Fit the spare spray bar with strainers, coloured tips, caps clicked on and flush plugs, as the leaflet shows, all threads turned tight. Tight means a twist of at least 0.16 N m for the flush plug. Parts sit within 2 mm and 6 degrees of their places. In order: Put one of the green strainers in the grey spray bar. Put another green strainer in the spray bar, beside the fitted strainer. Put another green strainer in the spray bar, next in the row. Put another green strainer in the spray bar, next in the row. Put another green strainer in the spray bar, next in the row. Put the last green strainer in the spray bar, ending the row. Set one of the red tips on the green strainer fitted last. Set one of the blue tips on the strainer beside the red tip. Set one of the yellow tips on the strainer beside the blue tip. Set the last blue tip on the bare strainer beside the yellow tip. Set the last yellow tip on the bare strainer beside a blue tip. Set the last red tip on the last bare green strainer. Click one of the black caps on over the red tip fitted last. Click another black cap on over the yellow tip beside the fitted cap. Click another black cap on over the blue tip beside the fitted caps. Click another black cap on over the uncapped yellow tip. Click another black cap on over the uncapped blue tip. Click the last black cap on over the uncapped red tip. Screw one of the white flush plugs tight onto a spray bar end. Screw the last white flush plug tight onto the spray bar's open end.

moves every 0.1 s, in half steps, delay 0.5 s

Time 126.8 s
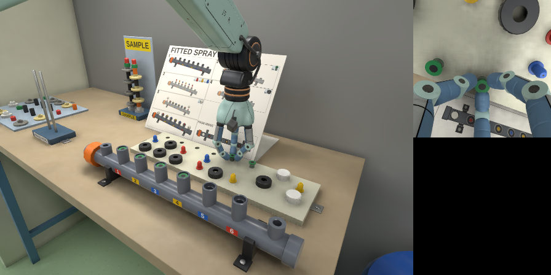C526 R520580392500600500424500565014t500485647i514507647m488507647e473476332

R477444426500518500500
R474454410500518500500
R471460404498518500500
R469462400498520500500
R469464402498518500500
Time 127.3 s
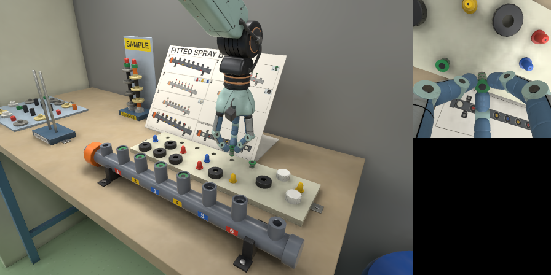C526 R518569386500600500429500571014t500485647i514507647m488507647e470466327

R471464402498518502500
R471470406498518502500
R472478410498520502500
R477488428498520500500
R485496449498518500500
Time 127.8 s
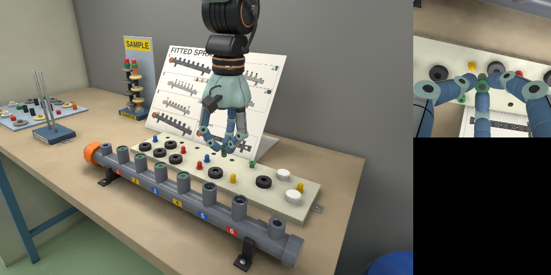C526 R510558361501600501443500582014t500485647i514507647m488507647e461444309

R494500474
hold
R500500500
R500500500498500500500
hold
